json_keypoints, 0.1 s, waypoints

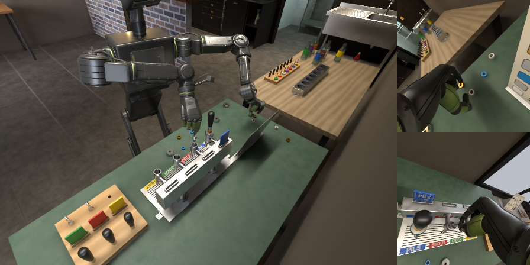R 495 21 1043, -1 1 -100, 96 -27 -1, 0, tips 15 37 124, 16 55 126, 6 44 66, -10 42 59, -22 40 54. L 393 514 852, 1 0 -100, 4 -100 0, 18, tips 17 -24 106, 17 -70 107, 6 -44 74, -10 -40 66, -21 -40 59. Base. Camera 1001 -297 1590, -60 40 -69, 53 85 3
{"right": {"points": [496.0, 19.7, 1163.4, 485.7, 23.5, 1043.5, 505.0, 18.2, 1043.3], "thumb": [14.6, 37.1, 124.2], "index": [16.1, 55.4, 125.7], "middle": [6.4, 44.1, 66.2], "ring": [-9.7, 41.7, 59.2], "little": [-21.6, 40.4, 53.6]}, "left": {"points": [392.0, 513.2, 971.6, 393.4, 494.7, 851.6, 392.0, 532.7, 851.7], "thumb": [17.2, -23.6, 106.3], "index": [17.0, -69.7, 107.3], "middle": [6.2, -43.6, 74.0], "ring": [-9.8, -40.4, 65.8], "little": [-21.0, -39.6, 59.1]}, "base": [0.0, 0.0, 0.000]}

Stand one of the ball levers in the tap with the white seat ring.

{"right": {"points": [495.0, 20.6, 1163.7, 485.7, 24.1, 1043.6, 505.3, 18.8, 1043.7], "thumb": [14.5, 43.1, 122.3], "index": [17.2, 48.8, 123.6], "middle": [6.3, 44.0, 66.7], "ring": [-9.8, 41.0, 59.1], "little": [-21.4, 40.4, 53.5]}, "left": {"points": [391.6, 513.9, 972.3, 392.6, 495.0, 852.4, 391.4, 532.4, 852.3], "thumb": [17.1, -23.2, 106.7], "middle": [6.2, -43.2, 73.2], "ring": [-9.8, -40.4, 65.9], "little": [-20.7, -39.6, 59.1]}, "base": [0.1, 0.2, 0.001]}
